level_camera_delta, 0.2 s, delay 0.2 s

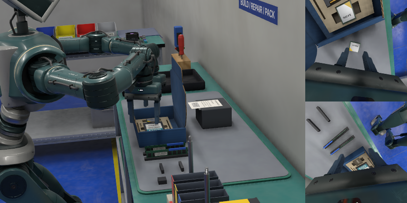R -60 565 1551, -1 100 0, -96 -1 27, 73. L -40 626 1889, -2 100 1, -88 -2 47, 42. Base. Camera 684, -2 31 95, 100 6 0

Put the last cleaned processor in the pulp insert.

R500500500 L504506499500503500500 B500500500
